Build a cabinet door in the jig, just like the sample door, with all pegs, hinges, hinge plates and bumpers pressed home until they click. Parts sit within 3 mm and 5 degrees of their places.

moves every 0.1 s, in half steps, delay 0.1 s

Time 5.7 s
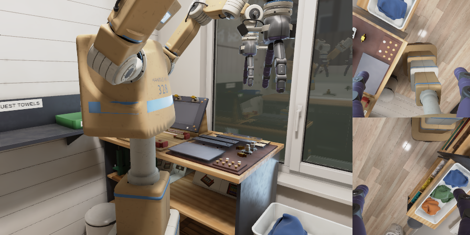C511 R555510389500600500519500598126t500426646i500574647e503441373 L570512475500600500481500402126t500575646i500426647e529438519

B501500483
B500500492
hold
hold
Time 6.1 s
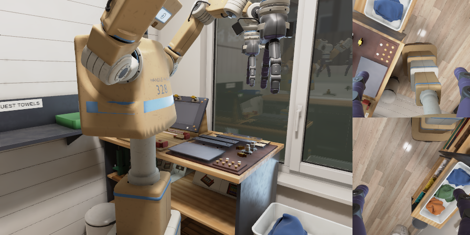C511 R553510386500600500522500598126t500426646i500574647e500441372 L570512472500600500478500402126t500575646i500426647e531438517

hold
hold
L518500512497492497500t500498500i500502500
L540502525495484495500t500488500i500512500
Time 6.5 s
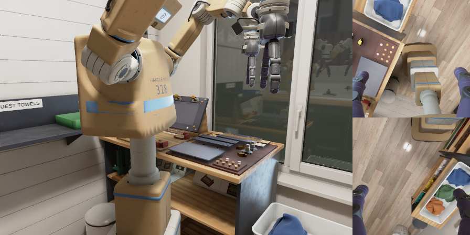C511 R553510386500600500522500598126t500426646i500574647e500441373 L572512473501600499480500402126t500574646i500427647e531439518

L564514544493472492500t500488500i500512500
L582528558492462490500t500490500i500511500
L590540568492454490500t500493500i500511500
L590548577491450492500t500494500i500511500e556550545
